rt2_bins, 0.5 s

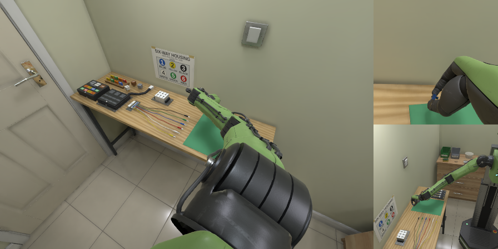R 380 -719 857, 9 -26 -96, -43 -88 20, 3, tips 15 35 124, 16 61 125, 7 45 63, -10 43 56. Head -55 48. Camera 95 -65 1480, 38 -55 -74, -82 -57 0

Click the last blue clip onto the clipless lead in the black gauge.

0 132 127 128 108 140 198 255 128 128 128 128 128 128 128 128 128 128 128 128 128 128
